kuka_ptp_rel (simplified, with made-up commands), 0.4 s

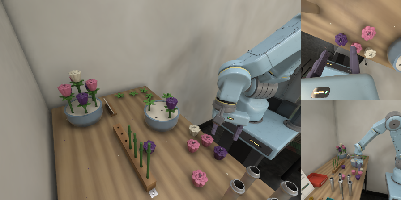R joints -54 28 -60 124 36 49 91, 473 73 123, 15 11 -98, 62 -79 0, 58. Torso joints 504. Base. Camera 870 260 482, -45 -71 -54, -85 52 3

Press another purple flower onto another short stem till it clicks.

PTP_REL {A1 4.11, A2 3.90, A3 6.96, A4 2.86, A5 10.99, A6 -6.08, A7 -6.83}
